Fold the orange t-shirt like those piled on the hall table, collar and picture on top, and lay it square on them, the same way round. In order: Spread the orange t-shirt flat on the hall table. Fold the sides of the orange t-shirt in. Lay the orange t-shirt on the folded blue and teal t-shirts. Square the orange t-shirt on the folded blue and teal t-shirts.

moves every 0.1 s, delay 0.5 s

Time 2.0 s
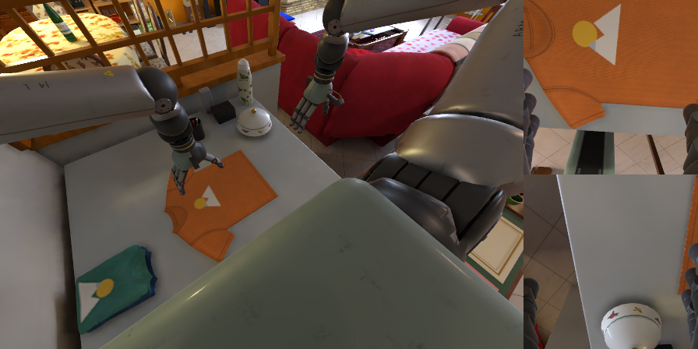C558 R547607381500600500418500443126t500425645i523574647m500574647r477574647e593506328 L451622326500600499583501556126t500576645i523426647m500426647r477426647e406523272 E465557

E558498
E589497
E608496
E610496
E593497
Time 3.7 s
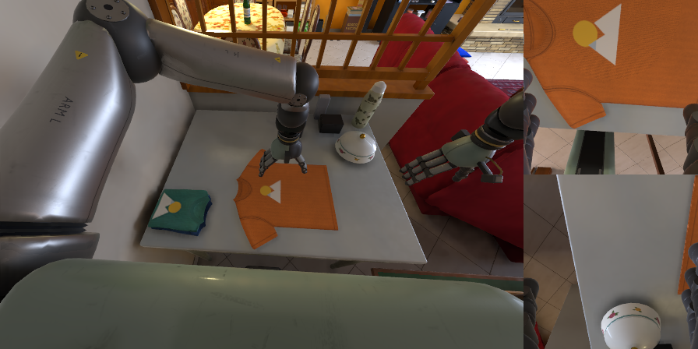C556 R630608321500600500400500505126t500425645i523574647m500574647r477574647e634506251 L519622336499600499600501494126t500576645i523426647m500426647r477426647e451524321 E503556

R510501494502501501500
R513502494503501501500
R515504493503501502500
R516506492503501502500
R516509491504501502500e510519486
R515512491504500503500e512525484
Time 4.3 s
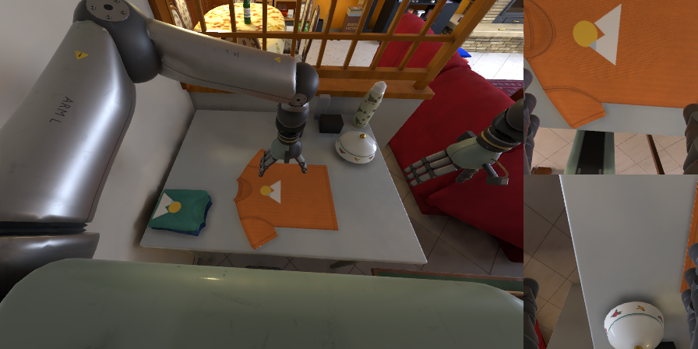C556 R634608320499600503400499506126t500425645i523574647m500574647r477574647e635508248 L519622336499600499600501494126t500576645i523426647m500426647r477426647e451524321 E503556

R513515491504499503500e511526486
R511519491503499503500e509525489
R507523492503498504500e509530489
R502526495504496504500e509536490
R497529498504495505500e507537495
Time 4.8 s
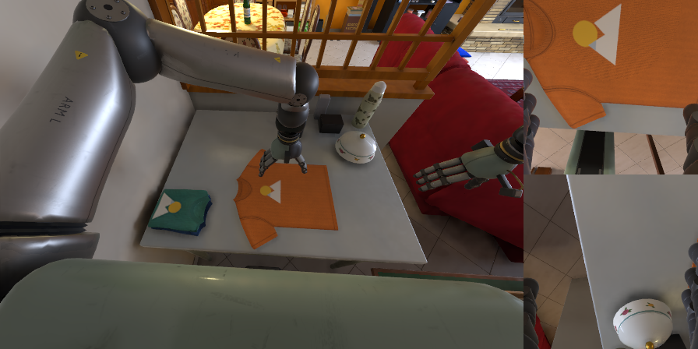C556 R643613317494599509400493507126t500425645i523574647m500574647r477574647e641518239 L519622336499600499600500494126t500576645i523426647m500426647r477426647e451524321 E503556

R491532501504494505500e505540500
R485534504503492505500e504543504
R478534510504489505500e502545509
R471535514504488505500e499547513
R466532519504486504500e496543520
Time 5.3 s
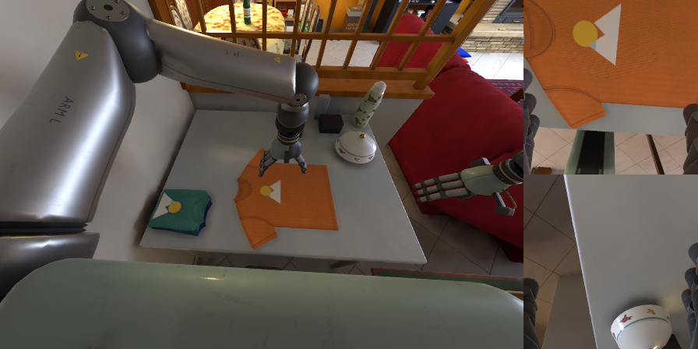C556 R646627315485598515401484500126t500425645i523574647m500574647r477574647e645534233 L519622337499600499600500494126t500576645i523426647m500426647r477426647e451524322 E503556

R460528524504483503500e493539528
R457525527504482502500e490535532
R453521530505480501500e488530537
R450516532505479499500e485524541
R451510532505479498500e483517543
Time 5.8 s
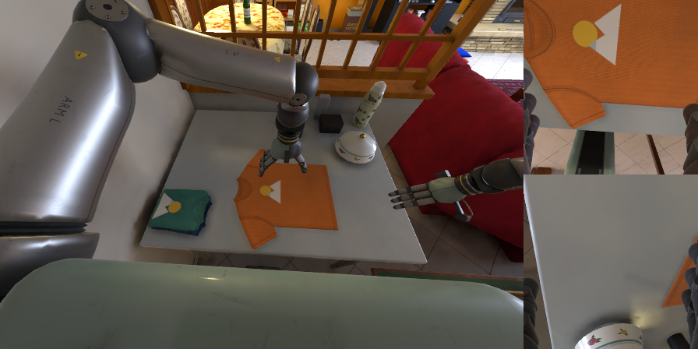C556 R633646322472594517406476478126t500425645i523574647m500574647r477574647e646557239 L519622337499600499600501494126t500576645i523426647m500426647r477426647e451524322 E503556

R450506530505478498500e481512544
R451502528505477497500e480506544
R455499524504478496500e479500543
R459496520503480495500e479494540
R462494517503481494500e479489539
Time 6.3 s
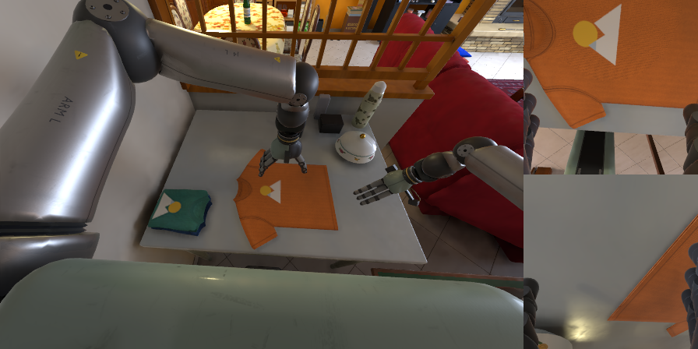C556 R608657339465593513421478442126t500425645i523574647m500574647r477574647e639571258 L519622336499600499600501494126t500576645i523426647m500426647r477426647e451524321 E503556

R468493513502482494500e480485534
R475493510501483494500e479484533
R481492508501485493500e480481530
R486491507501486492500e481480526
R490490507501487492500e481481523
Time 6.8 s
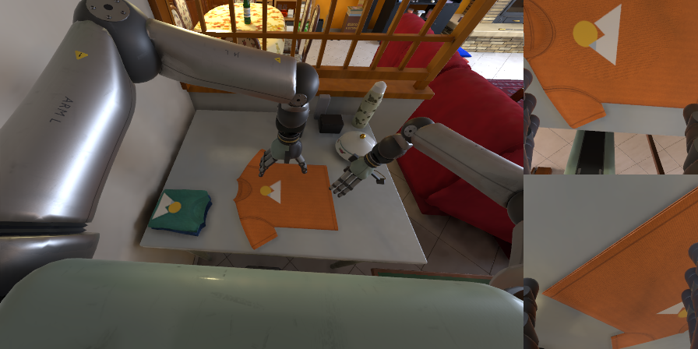C556 R584657352469595505450488414126t500425645i523574647m500574647r477574647e628570280 L519622336499600499600501494126t500576645i523426647m500426647r477426647e451524321 E503556

R495490507501489492500e483481518
R498489507501491492500e483480518
R501490506501492493500e485481516
R502489506501493493500e486483513
R503490505501494494500e488485510
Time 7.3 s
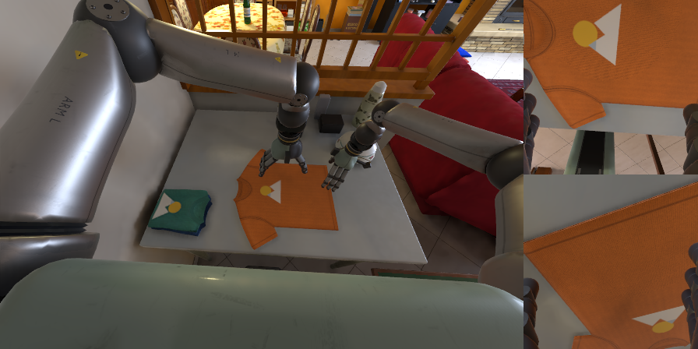C556 R575653357482598499476495403126t500425645i523574647m500574647r477574647e619559294 L520622336499600499600501494126t500576645i523426647m500426647r477426647e452523321 E503556

R503491504501495495500e490488508
R502493503501496496500e492490507
R502495501500498497500
R501496501500499498500
R500497500500499499500
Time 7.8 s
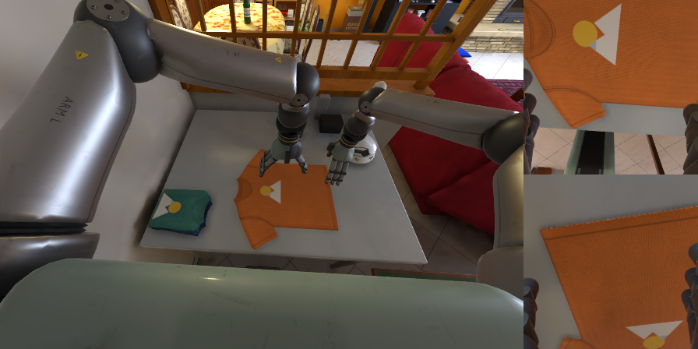C556 R576648361495600499490499400126t500425645i523574647m500574647r477574647e613549301 L520622336499600499600501494126t500576645i523426647m500426647r477426647e452523321 E503556

hold
hold
hold
hold
R498499498
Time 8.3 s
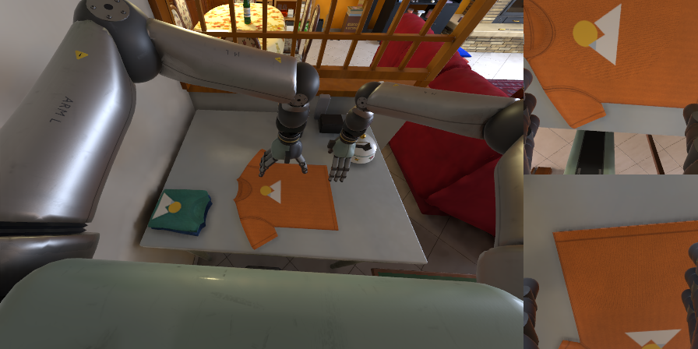C556 R578646362500600500495500400126t500425645i523574647m500574647r477574647e610546302 L520622336499600499600501494126t500576645i523426647m500426647r477426647e452523321 E503556

hold
R499498498
R499498498
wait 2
R499500499t500502500i500498500m500498500r500498500 L496500501500498500500t500497500i500503500m500503500r500503500
R499501499t500505500i500495500m500495500r500495500 L493501503500496500500t500495500i500505500m500505500r500505500
R499502499 L490502505500494500500t500495500i500505500m500505500r500505500
R498503499t500505500i500495500m500495500r500495500 L488503507500492500500t500495500i500505500m500505500r500505500
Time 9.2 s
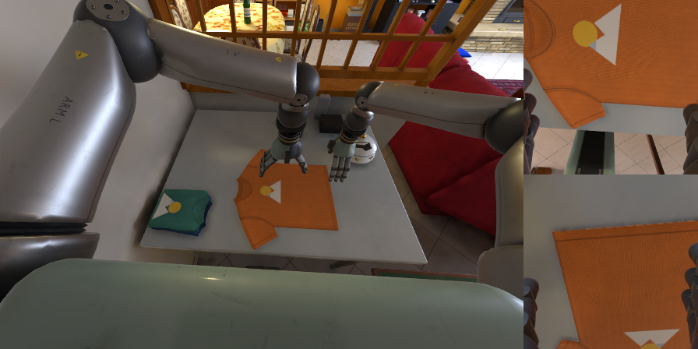C556 R577645362500600500495500400126t500425645i523574647m500574647r477574647e611546302 L520622336499600499600501494126t500576645i523426647m500426647r477426647e452523321 E503556

R498504499t500507500i500496500m500496500r500496500 L485505509500489500500t500493500i500504500m500504500r500504500
R499504500t500509500i500495500m500495500r500495500 L483506511500488500500t500495500i500505500m500505500r500505500
R499505500t500509500i500493500m500493500r500493500 L481508512500486500500t500494500i500507500m500507500r500507500
R499506499t500508499i500491499m500491499r500491499 L479509514501484500500t500493500i500509500m500509500r500509500
R499507499t500506499i500490499m500490499r500490499 L479510514501483500500t500492500i500511500m500511500r500511500
R498507500t500506500i500490500m500490500r500490500 L480511513500483500500t500492500i500510500m500510500r500510500
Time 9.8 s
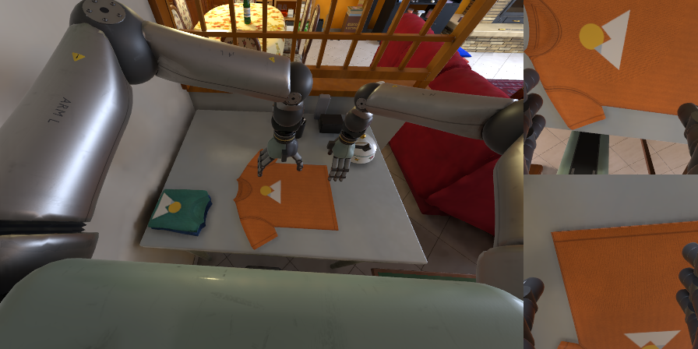C556 R577647362500600500495500400119t500431645i523567647m500567647r477567647e610547303 L515623339499600499600501505118t500569645i523433647m500433647r477433647e447525322 E503556

R498506500t500506500i500495500m500495500r500495500 L481511513500484500500t500493500i500509500m500509500r500509500
R499506499t500506500i500494500m500494500r500494500 L482512512501484499500t500494500i500504500m500504500r500504500
R499506499t500507500i500495500m500495500r500495500 L483513512501483499500t500493500i500504500m500504500r500504500
R498506499t500508500i500494500m500494500r500494500 L483513511500483500500t500492500i500506500m500506500r500506500
R498507500t500509500i500495500m500495500r500495500 L483514511500484500500t500491500i500509500m500509500r500509500
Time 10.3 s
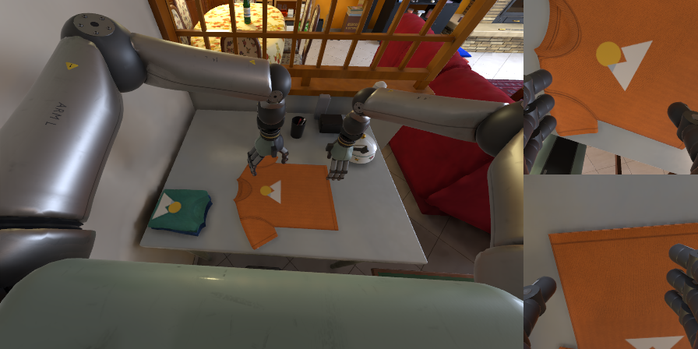C556 R577651362500600500495500400094t500443645i523554646m500554646r477554646e609549303 L505629347499600499594501534096t500559646i523446647m500446647r477446647e440530323 E503556

R499507500t500508500i500494500m500494500r500494500 L485514511501484500500t500491499i500510500m500510500r500510500
R499507499t500508499i500492500m500492500r500492500 L486515510501483500500t500492499i500510500m500510500r500510500
R499506499t500507499i500490500m500490500r500490500 L487515510500484500500t500493500i500505500m500505500r500505500
R499506499t500507500i500489500m500489500r500489500 L487515509500484500500t500492500i500505500m500505500r500505500
R499506499t500509500i500495500m500495500r500495500 L488515509501484500500t500491500i500505500m500505500r500505500
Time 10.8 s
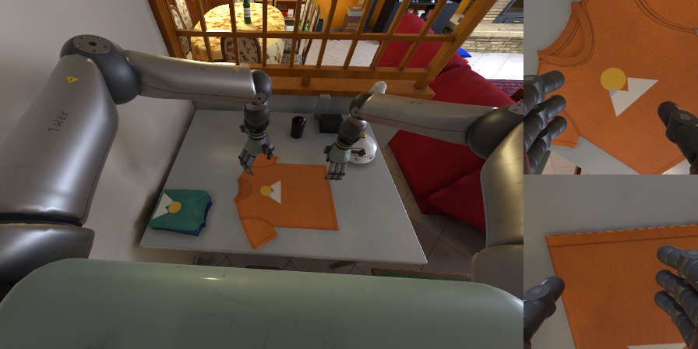C556 R577655363500600500495500400077t500451645i523546646m500546646r477546646e608551304 L496636354500600499579500562077t500550646i523455647m500455647r477455647e434537324 E503556

R499507499t500505500i500495500m500495500r500495500 L489516508501484500500t500495500i500505500m500505500r500505500
R499507500t500505500i500496500m500496500r500496500 L490516508500484500500t500495500i500505500m500505500r500505500
R499506500t500501500i500499500m500499500r500499500 L491517507500485500500t500499500i500501500m500501500r500501500
R499506499t500509498i500496499m500496499r500496499 L491518507501486500500t500492498i500504499m500504499r500504499
R499507499501500499500t500501500i500499500m500499500r500499500 L491521507501487500500t500498500i500501500m500501500r500501500
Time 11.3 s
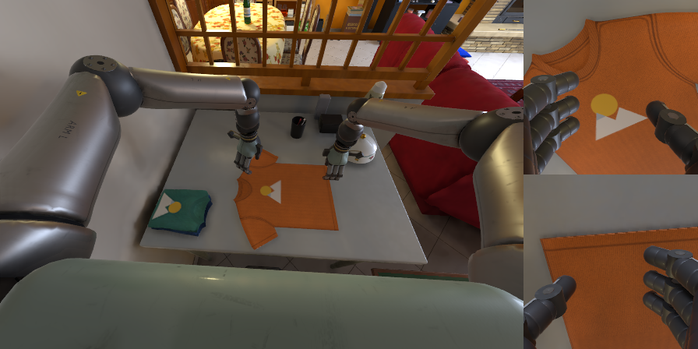C556 R577659363500600500495500400055t500461645i523534647m500534647r477534647e607554305 L489645360500600500556500583056t500539645i523465647m500465647r477465647e431544324 E503556

R499507500t500502500i500499500m500499500r500499500 L492521506500487500500t500497500i500502500m500502500r500502500
R499506500t500509498i500495499m500495499r500495499 L494520505500488500500i500499500m500499500r500499500
R499505499t500500501i500499500m500499500r500499500 L495518504500490500500i500499500m500499500r500499500
R499504499t500499501 L496515503500492500500i500499500m500499500r500499500
R499503499i500502501m500502501r500502501 L497512502501493500500
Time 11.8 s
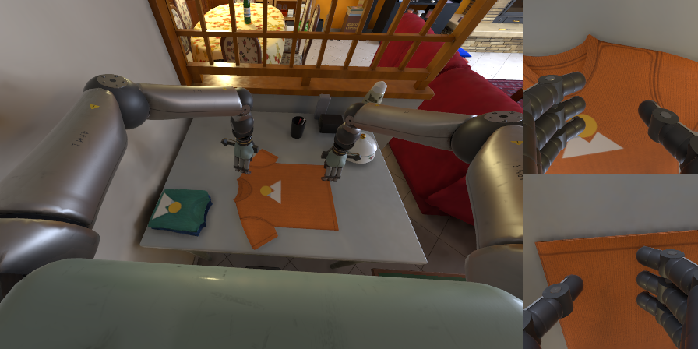C556 R576664363500600500495500400043t500469644i523529646m500529646r477529646e606556305 L484655365500600500530500595043t500532645i523471647m500471647r477471647e431552324 E503556

R499502499 L497509501501494500500
L498506500500496499500
L499503500500498499500
R499499499
hold
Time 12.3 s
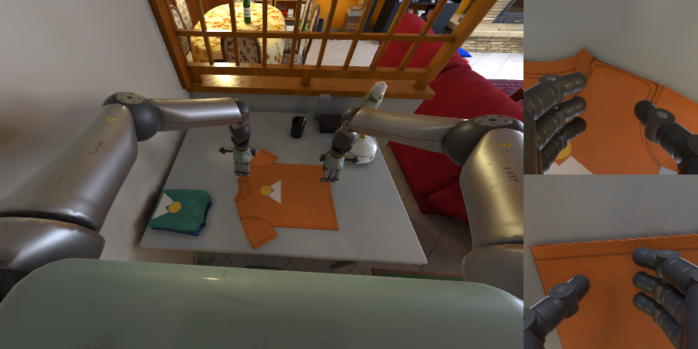C556 R576667364500600500495500400039t500471645i523528646m500528646r477528646e604558306 L482665368500600500511500599042t500530645i523471647m500471647r477471647e433559324 E503556

L499499498
hold
R500501499 L499501499
R501503500 L500502499
R502504500 L500504499
